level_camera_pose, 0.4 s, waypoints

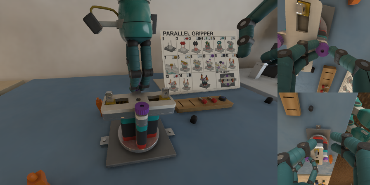R 209 26 183, -31 95 -5, 24 2 -97, 24, tips 0 -21 145, 12 20 147, -12 20 147. L -8 101 221, 0 100 0, -29 0 96, 16, tips 0 17 145, 12 -16 146, -12 -16 146. Base. Head -9 30. Camera 249, 0 51 86, 100 0 0
R552507296469595495524502403024t500500500i500500500m500500500 L498525305500600500471500596016t500500500i500500500m500500500 B500500500 E500500

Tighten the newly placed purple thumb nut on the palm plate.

R552506296469595495524502403024m500499500 L499525305501600500555499583000t500484493i500511497m500510496 E501500
